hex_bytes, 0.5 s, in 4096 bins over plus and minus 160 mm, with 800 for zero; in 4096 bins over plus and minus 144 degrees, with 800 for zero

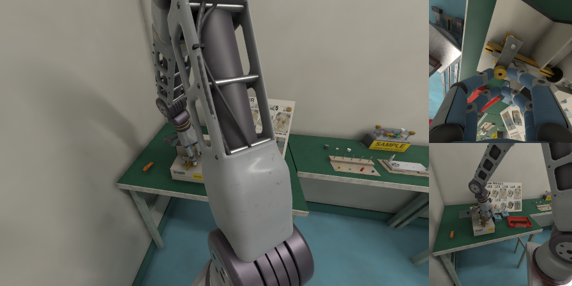R -73 460 532, 28 96 7, -26 0 96, 18, tips 18 -17 147, 18 17 146, -18 7 144, -18 -7 144. Base. Head -50 37. Camera 1388, 0 60 80, 100 0 0

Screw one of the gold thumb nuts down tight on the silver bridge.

8597517E58EE802B2AF8F8008008008008137FF800800800800800800800800800800800
